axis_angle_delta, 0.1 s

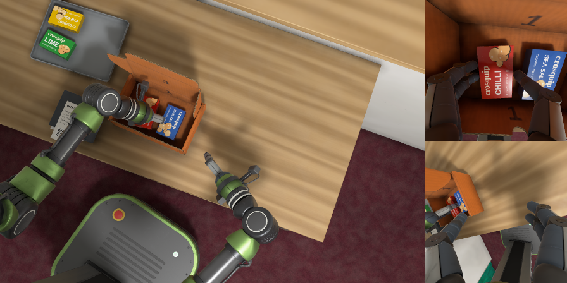R 457 -131 914, 28 38 -88, -12 -90 -42, 104, tips 0 -61 145, 12 60 147, -12 60 147. L 485 158 807, 20 4 -98, 19 -98 0, 62, tips 0 40 146, 12 -40 147, -12 -38 147. Base. Camera 326 -180 2309, 13 8 -99, 56 -83 0

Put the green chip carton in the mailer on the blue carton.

right position: 0.0 0.0 0.0; rotation: 0.35 -0.94 0.06 0.1; gripper: 10.5; thumb: 0.0 0.0 0.0; index: 0.0 0.0 0.0; middle: 0.0 0.0 0.0
left position: 0.0 -0.1 1.0; rotation: -0.15 -0.72 -0.68 0.2; gripper: 6.3; index: 0.0 -0.1 0.0; middle: 0.0 -0.2 0.0
base: 0.0 0.0 0.0
